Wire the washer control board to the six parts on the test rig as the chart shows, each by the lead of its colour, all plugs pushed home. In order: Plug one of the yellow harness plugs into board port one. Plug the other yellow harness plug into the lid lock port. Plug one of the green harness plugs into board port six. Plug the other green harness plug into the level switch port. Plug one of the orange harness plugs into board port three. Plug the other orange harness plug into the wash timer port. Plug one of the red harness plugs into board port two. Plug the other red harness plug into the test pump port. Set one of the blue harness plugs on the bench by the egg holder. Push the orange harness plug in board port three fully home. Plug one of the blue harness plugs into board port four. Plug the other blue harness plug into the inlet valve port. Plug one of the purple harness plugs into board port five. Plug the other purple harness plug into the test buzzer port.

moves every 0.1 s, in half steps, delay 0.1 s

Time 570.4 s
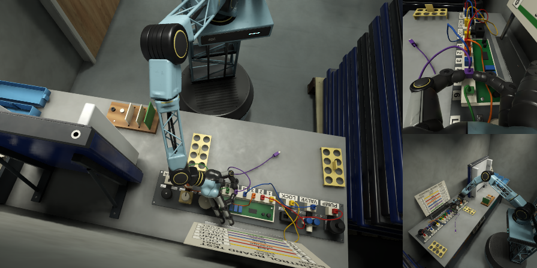C570 R532768284582553480477500403013t500479657i530625657m500515659r470626655e471648377

R500514500
R500500500500500500500
R500500500
hold
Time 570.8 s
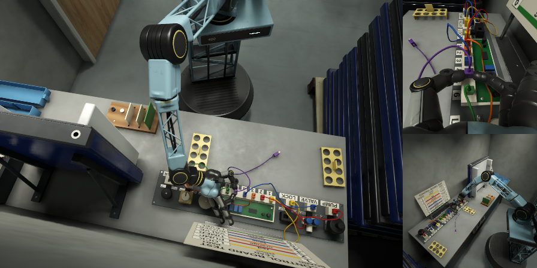C570 R532768284582553479476499403013t500479657i530625657m500515659r470626655e470648377

hold
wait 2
R500494500500500496500
R498488500
hold
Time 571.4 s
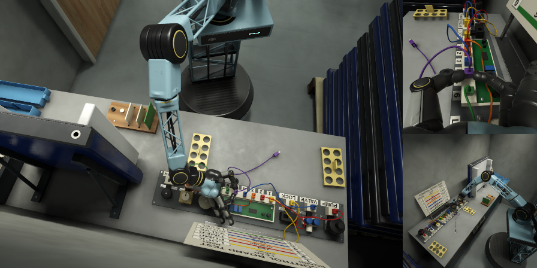C570 R532768284583552480476500403013t500479657i530625657m500515659r470626655e470648377

R498494502
hold
hold
R500500500
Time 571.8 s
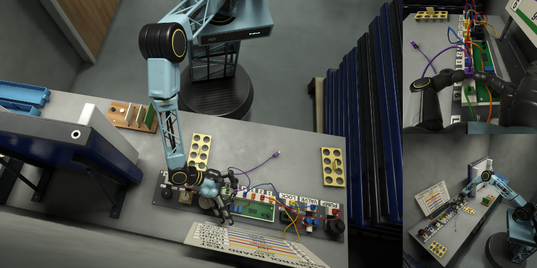C570 R532767284583552480476500403013t500479657i530625657m500515659r470626655e470648378

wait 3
R500502500
R500506498498500500500
R500510498
R500512500
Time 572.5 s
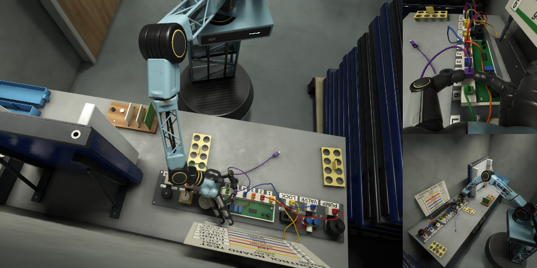C570 R532767284583552479476499403013t500479657i530625657m500515659r470626655e470648378

R500512500
R500514500
R500500500
hold
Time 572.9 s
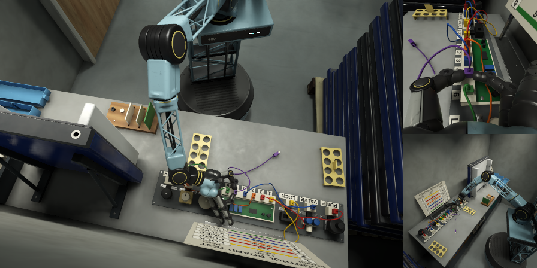C570 R532768284583552479476499403013t500479657i530625657m500515659r470626655e470649377

hold
hold
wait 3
R502506500498498498500
R502510500
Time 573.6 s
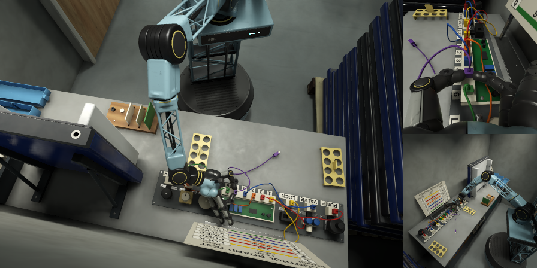C570 R532768284583552479476499403013t500479657i530625657m500515659r470626655e470649377

R500514500
R500500500
hold
R502500498500500498500
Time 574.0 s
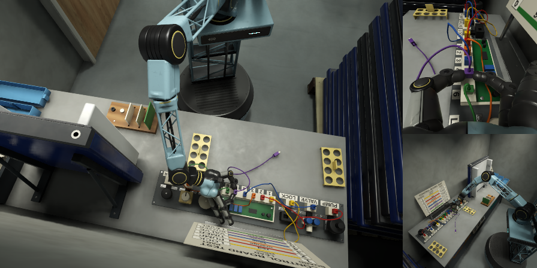C570 R532768284583552479477498403013t500479657i530625657m500515659r470626655e469649377

hold
hold
hold
R498494502
R498490502
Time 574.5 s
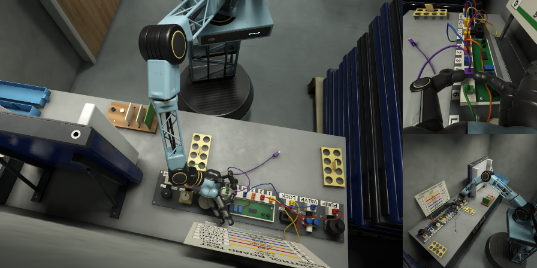C570 R532768284583552479477498403013t500479657i530625657m500515659r470626655e470649377

R498490502
hold
R498498500
hold
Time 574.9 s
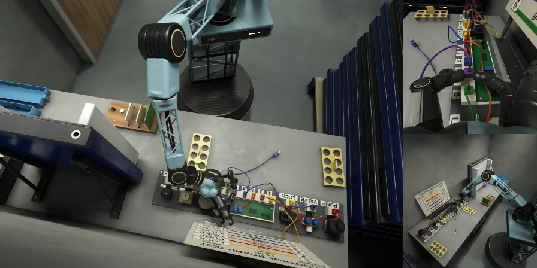C570 R532767284583552479477498403013t500479657i530625657m500515659r470626655e469648378

hold
hold
R502502502
R504506502500502502500
R506508505
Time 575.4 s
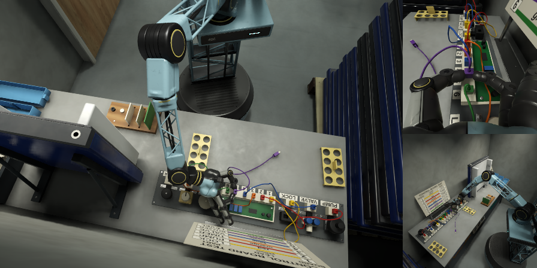C570 R532767284583552479477498403013t500479657i530625657m500515659r470626655e469648378

R504510502
R502512500
R500514500
R500500500
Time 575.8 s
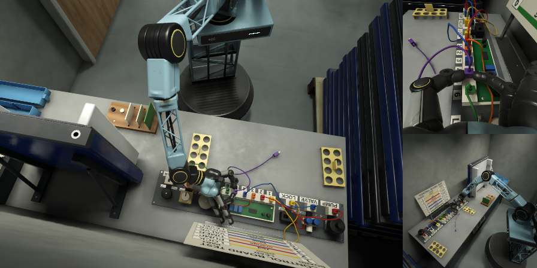C570 R532768285582553479476498403013t500479657i530625657m500515659r470626655e469648378

hold
hold
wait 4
R500506500
R500510500
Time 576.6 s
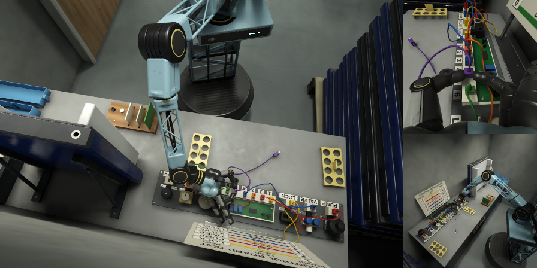C570 R532768285582553479476498403013t500479657i530625657m500515659r470626655e469648378

R500514500
R500500500
hold
hold
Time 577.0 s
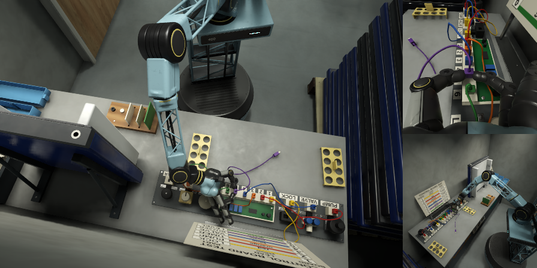C570 R532768285582553479476498403013t500479657i530625657m500515659r470626655e469648378

hold
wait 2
R498494500
R498488500
hold
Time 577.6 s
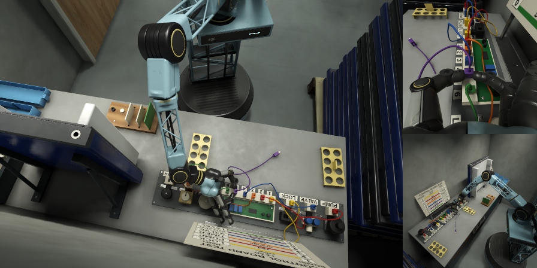C570 R532768285582553479476498403013t500479657i530625657m500515659r470626655e469648378

hold
hold
R498498500
hold
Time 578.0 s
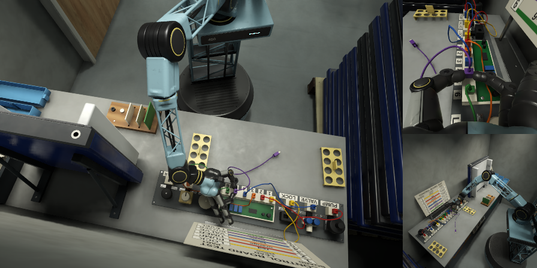C570 R532767285582552479476498403013t500479657i530625657m500515659r470626655e469647378

hold
hold
R502502500
R502504496498500500500
R503506492498502502500
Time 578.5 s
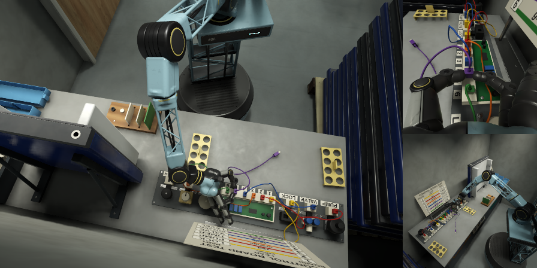C570 R532767285582552479476498403013t500479657i530625657m500515659r470626655e469647378

R503510494
R502512498
R500514500
R500500500
